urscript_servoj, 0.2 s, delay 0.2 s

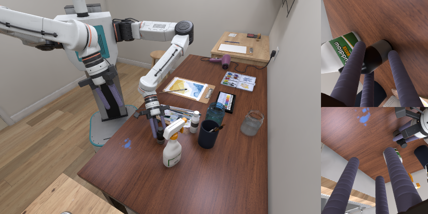R joints 120 12 67 83 94 72 162, 669 91 244, 25 22 -94, -86 49 -12, 50. L joints 97 56 61 113 12 60 -17, 709 253 41, 75 1 -66, -66 -2 -75, 45. Torso joints 643. Camera 1165 123 614, -73 22 -65, 30 95 -2
servoj([2.1030, 0.2168, 1.1695, 1.4459, 1.6436, 1.2621, 2.8327]) # right
rq_move(145) # right
servoj([1.6888, 0.9718, 1.0579, 1.9688, 0.2179, 1.0512, -0.2987]) # left
rq_move(156) # left
set_torso([0.643])

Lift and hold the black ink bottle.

rq_move(178) # left
